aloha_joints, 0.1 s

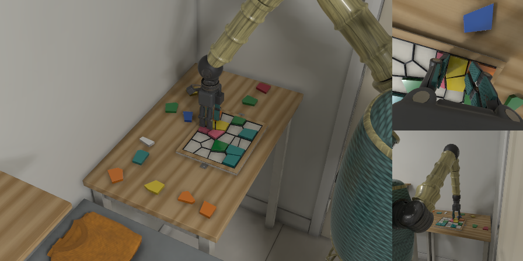R joints 135 1 6 105 -11 -30 8, 731 -175 38, 0 0 -100, 9 -100 0, 46. Torso joints 636. Base. Camera 28 978 1173, 41 -63 -66, -84 -55 -1
[2.357, 0.025, 0.113, 1.841, -0.198, -0.528, 0.148, 0.42, 0.636, 0.000, 0.000, 0.000]

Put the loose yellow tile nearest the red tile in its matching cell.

[2.358, 0.025, 0.114, 1.842, -0.198, -0.528, 0.148, 0.51, 0.636, 0.000, 0.000, 0.000]
